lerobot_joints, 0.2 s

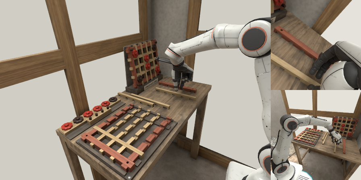R joints 34 20 91 -56 66 61, 530 -441 77, 0 2 -100, -9 -100 -2, 25, tips 21 44 176, 34 90 178, 9 90 178, -14 58 93, -30 56 84. Torso joints 343. Base. Camera 250 480 524, 50 -75 -44, -84 -53 -6
{"j1.pos": 34.1, "j2.pos": 20.0, "j3.pos": 91.0, "j4.pos": -55.9, "j5.pos": 65.9, "j6.pos": 61.0, "grip.pos": 18, "thumb_x.pos": 20.9, "thumb_y.pos": 43.7, "thumb_z.pos": 176.0, "index_x.pos": 33.7, "index_y.pos": 89.6, "index_z.pos": 178.2, "middle_x.pos": 9.1, "middle_y.pos": 90.0, "middle_z.pos": 177.9, "ring_x.pos": -14.1, "ring_y.pos": 57.6, "ring_z.pos": 93.4, "little_x.pos": -30.2, "little_y.pos": 55.6, "little_z.pos": 84.2, "t1.pos": 342.5, "forward.pos": 0.0, "left.pos": 0.0, "turn_left.pos": 0.0}

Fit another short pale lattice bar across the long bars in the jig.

{"j1.pos": 35.3, "j2.pos": 21.8, "j3.pos": 91.2, "j4.pos": -56.8, "j5.pos": 62.7, "j6.pos": 63.3, "grip.pos": 18, "thumb_x.pos": 21.2, "thumb_y.pos": 44.1, "thumb_z.pos": 176.1, "index_x.pos": 33.9, "index_y.pos": 89.6, "index_z.pos": 178.3, "middle_x.pos": 9.1, "middle_y.pos": 90.4, "middle_z.pos": 178.1, "ring_x.pos": -14.1, "ring_y.pos": 57.5, "ring_z.pos": 92.7, "little_x.pos": -30.4, "little_y.pos": 56.2, "little_z.pos": 83.7, "t1.pos": 342.5, "forward.pos": 0.0, "left.pos": 0.0, "turn_left.pos": 0.0}
